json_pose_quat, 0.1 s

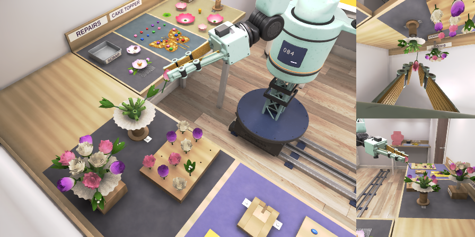R 863 -165 255, 87 -43 -25, 47 86 18, 22. Camera 1332 248 778, -49 -41 -77, -64 77 -1
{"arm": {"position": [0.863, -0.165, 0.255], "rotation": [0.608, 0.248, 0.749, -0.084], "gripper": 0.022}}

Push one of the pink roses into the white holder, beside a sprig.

{"arm": {"position": [0.873, -0.213, 0.247], "rotation": [0.644, 0.257, 0.719, -0.041], "gripper": 0.017}}
